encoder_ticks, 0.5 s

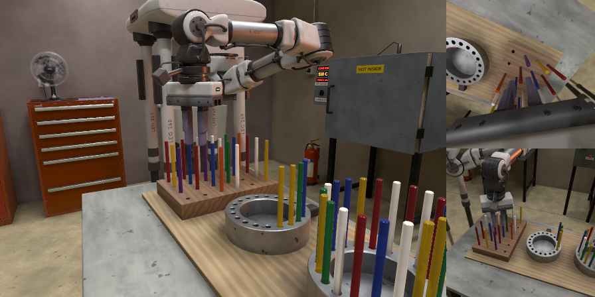R joints -26 107 82 113 71 90 -35, 602 -243 159, 0 0 -100, -81 -58 0, 22. Torso joints 627. Base. Camera 1190 -480 289, -86 45 -23, 46 89 -2
1756,3269,2980,3339,2853,3074,1651,22,627,0,0,2048

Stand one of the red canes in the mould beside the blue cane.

1758,3250,3013,3354,2883,3049,1644,22,627,0,0,2048
